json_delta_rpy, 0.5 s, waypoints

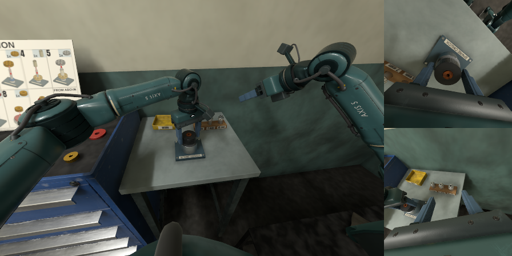R 521 -274 213, 71 31 -63, 40 -91 0, 65. L 488 -49 74, 0 0 -100, -43 90 0, 67. Base. Head -7 37. Camera 116 -11 395, 80 -10 -60, -13 -99 0

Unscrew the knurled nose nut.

{"right": {"position": {"x": 0.2, "y": -0.1, "z": 0.2}, "rotation": {"roll": 0.5, "pitch": -0.4, "yaw": 0.5}}, "left": {"position": {"x": -0.1, "y": 0.1, "z": -0.2}, "rotation": {"roll": -0.1, "pitch": -0.4, "yaw": -63.4}}, "base": {"forward": -0.1, "left": 0.2, "turn_left": 0.0}, "head": {"pan": 0.5, "tilt": -0.5}}
